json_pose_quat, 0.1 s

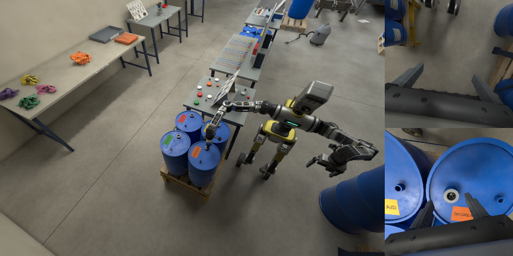R 442 -518 65, 0 0 -100, 91 40 0, 70. L 470 168 385, 0 0 -100, 0 100 0, 110. Base. Camera 1134 -299 1257, -53 -29 -80, -48 87 1
{"right": {"position": [0.442, -0.518, 0.065], "rotation": [0.001, -0.546, -0.838, 0.000], "gripper": 0.070}, "left": {"position": [0.470, 0.168, 0.385], "rotation": [0.001, 0.000, 1.000, 0.000], "gripper": 0.110}, "base": [0.000, 0.000, 0.000]}

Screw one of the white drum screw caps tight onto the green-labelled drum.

{"right": {"position": [0.402, -0.509, 0.081], "rotation": [0.002, -0.546, -0.838, 0.000]}, "left": {"position": [0.469, 0.168, 0.386]}}
